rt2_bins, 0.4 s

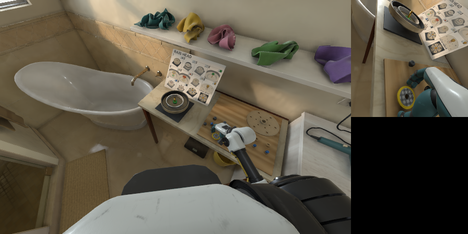R 354 -303 867, 0 0 -100, 97 25 0, 60, tips 15 10 124, 23 84 125, 6 85 126, -10 40 66, -21 39 60. Base. Head -6 56. Camera 61 -12 1549, 56 -6 -82, -11 -99 0

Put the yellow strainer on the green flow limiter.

0 128 129 128 128 128 128 114 128 132 128 128 124 128 128 124 127 128 128 128 128 128 128 128 128 128 128 128
